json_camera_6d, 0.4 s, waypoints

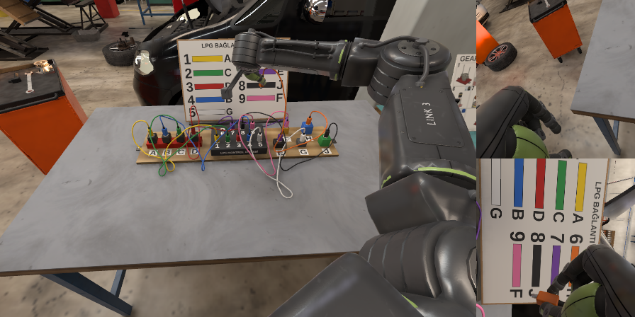R 72 -250 690, 61 17 78, -57 -59 57, 2, tips 17 34 124, 17 58 126, 7 45 63, -10 43 55, -22 42 51. L -511 209 270, 12 61 78, 68 52 -51, 11, tips 15 -28 124, 15 -66 125, 6 -43 75, -10 -40 66, -22 -39 59. Base. Head -33 45. Camera 1376, 0 -70 -71
{"right": {"position": [0.072, -0.250, 0.690], "rotation": [-0.550, 0.793, 0.261, -0.573, -0.586, 0.573], "gripper": 0.002, "thumb": [0.017, 0.034, 0.124], "index": [0.017, 0.058, 0.126], "middle": [0.007, 0.045, 0.063], "ring": [-0.010, 0.043, 0.055], "little": [-0.022, 0.042, 0.051]}, "left": {"position": [-0.511, 0.209, 0.270], "rotation": [0.720, -0.595, 0.359, 0.684, 0.518, -0.513], "gripper": 0.011, "thumb": [0.015, -0.028, 0.124], "index": [0.015, -0.066, 0.125], "middle": [0.006, -0.043, 0.075], "ring": [-0.010, -0.040, 0.066], "little": [-0.022, -0.039, 0.059]}, "base": [0.000, 0.000, 0.000], "head": [-0.572, 0.790]}

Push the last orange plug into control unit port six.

{"right": {"position": [-0.062, -0.186, 0.749], "rotation": [-0.545, 0.782, 0.303, -0.535, -0.602, 0.592], "gripper": 0.000, "thumb": [0.019, 0.048, 0.119], "index": [0.019, 0.044, 0.120], "middle": [0.007, 0.045, 0.063], "ring": [-0.010, 0.043, 0.056], "little": [-0.022, 0.042, 0.051]}, "left": {"position": [-0.511, 0.210, 0.270], "rotation": [0.720, -0.595, 0.359, 0.684, 0.518, -0.513], "gripper": 0.011, "thumb": [0.015, -0.028, 0.124], "index": [0.015, -0.066, 0.125], "middle": [0.006, -0.043, 0.075], "ring": [-0.010, -0.040, 0.066], "little": [-0.021, -0.040, 0.059]}, "base": [0.000, 0.000, 0.000], "head": [-0.571, 0.790]}
